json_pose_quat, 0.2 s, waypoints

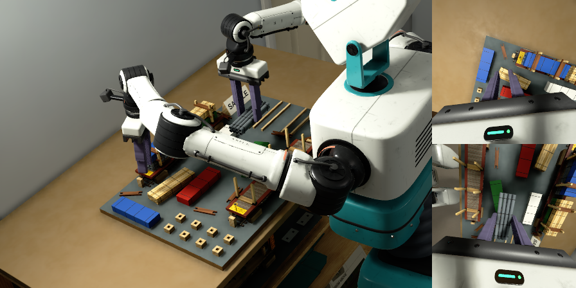R 467 -98 149, 1 -1 -100, 100 -2 1, 42. L 618 174 128, 12 5 -99, 37 -93 0, 25. Base. Camera -486 1152 1203, 53 -61 -58, -81 -56 -15
{"right": {"position": [0.467, -0.098, 0.149], "rotation": [0.006, 0.715, 0.699, 0.000], "gripper": 0.042}, "left": {"position": [0.618, 0.174, 0.128], "rotation": [0.012, -0.980, -0.190, -0.062], "gripper": 0.025}, "base": [0.000, 0.000, 0.000]}

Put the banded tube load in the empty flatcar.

{"right": {"position": [0.443, -0.061, 0.149], "rotation": [-0.001, 0.717, 0.697, -0.001], "gripper": 0.030}, "left": {"position": [0.662, 0.186, 0.101], "rotation": [0.017, -0.970, -0.228, -0.084]}}
